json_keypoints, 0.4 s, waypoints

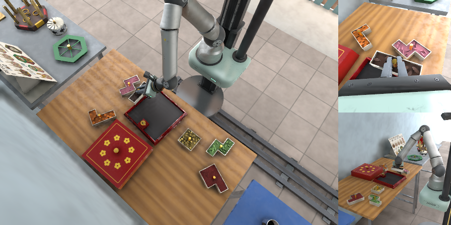R 508 -137 114, 37 -67 -64, -88 -48 -1, 12. Base. Camera 835 353 1141, -30 -25 -92, -65 76 0
{"arm": {"points": [463.3, -56.6, 190.6, 521.6, -129.9, 113.9, 493.7, -145.0, 113.7]}, "base": [0.0, 0.0, 0.000]}

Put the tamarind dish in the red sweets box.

{"arm": {"points": [443.6, -9.1, 171.4, 484.7, -92.1, 94.4, 465.9, -98.9, 94.4]}, "base": [0.0, 0.1, 0.000]}
